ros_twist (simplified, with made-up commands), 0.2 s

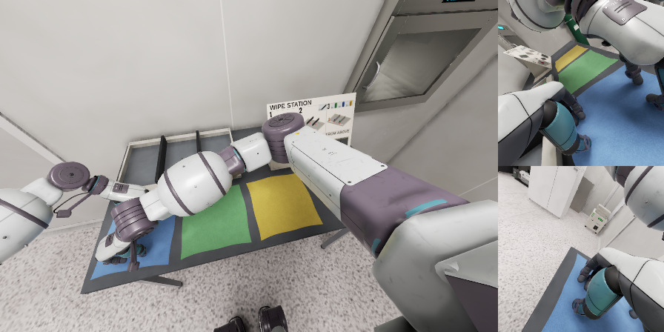R 393 328 20, 0 0 -100, 9 100 0, 33, tips 21 32 153, 30 91 154, 6 80 154. L 561 305 21, 3 -1 -100, 10 99 0, 34, tips 21 -25 154, 30 -83 155, 6 -77 155. Base. Head -15 52. Camera 184 -20 644, 60 -16 -78, -26 -97 0

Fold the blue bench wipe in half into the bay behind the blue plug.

right_twist: {linear: {x: -0.001, y: -0.011, z: -0.001}, angular: {x: 0.00, y: 0.00, z: 0.00}}
right_gripper: {position: 0.029}
right_thumb: {thumb_x: 0.002, thumb_y: 0.008, thumb_z: 0.000}
right_index: {index_x: 0.000, index_y: 0.000, index_z: 0.000}
right_middle: {middle_x: 0.000, middle_y: -0.012, middle_z: 0.000}
left_twist: {linear: {x: 0.001, y: -0.013, z: 0.001}, angular: {x: 0.00, y: 0.00, z: 0.00}}
left_gripper: {position: 0.020}
left_thumb: {thumb_x: 0.000, thumb_y: -0.013, thumb_z: -0.003}
left_index: {index_x: 0.000, index_y: 0.018, index_z: -0.004}
left_middle: {middle_x: 0.000, middle_y: 0.015, middle_z: 0.000}
cmd_vel: {linear: {x: 0.000, y: 0.000}, angular: {z: 0.00}}
head: {pan: 0.00, tilt: 0.00}
